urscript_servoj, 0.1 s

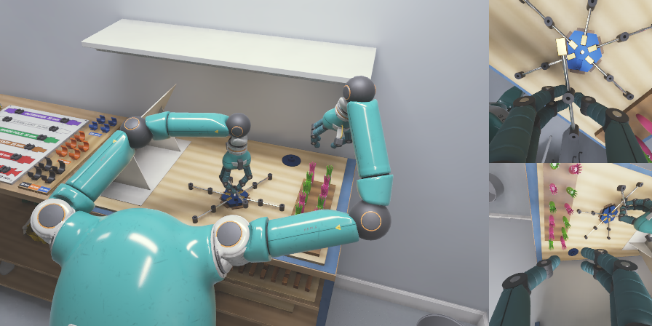R joints 142 115 -65 94 116 -111 -68, 398 -450 330, 39 21 -90, -4 98 20, 31, tips 0 -24 146, 12 24 147, -12 23 147. L joints 142 12 -78 68 -68 95 23, 402 -183 127, -1 5 -100, 44 -90 -5, 5, tips 0 12 145, 12 -13 146, -12 -9 146. Torso joints 370. Base. Camera -571 -348 975, 79 11 -60, 14 -99 0
servoj([2.4742, 2.0009, -1.1349, 1.6424, 2.0232, -1.9331, -1.1783]) # right
rq_move(193) # right
set_thumb([0.000, -0.024, 0.146]) # right
set_index([0.012, 0.024, 0.147]) # right
set_middle([-0.012, 0.023, 0.147]) # right
servoj([2.4801, 0.2059, -1.3577, 1.1803, -1.1855, 1.6609, 0.4060]) # left
rq_move(245) # left
set_thumb([0.000, 0.012, 0.145]) # left
set_index([0.012, -0.013, 0.146]) # left
set_middle([-0.012, -0.009, 0.146]) # left
set_torso([0.370])
set_base([0.000, 0.000, 0.0000])

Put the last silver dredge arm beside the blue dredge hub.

servoj([2.4759, 1.9996, -1.1329, 1.6411, 2.0231, -1.9355, -1.1772]) # right
set_middle([-0.012, 0.023, 0.146]) # right
servoj([2.4210, 0.1584, -1.3778, 1.2267, -1.2407, 1.5902, 0.3117]) # left
rq_move(255) # left
set_thumb([0.000, -0.008, 0.135]) # left
set_index([0.012, 0.006, 0.138]) # left
set_middle([-0.012, 0.006, 0.139]) # left
set_torso([0.369])
set_base([0.000, 0.000, 0.0001])
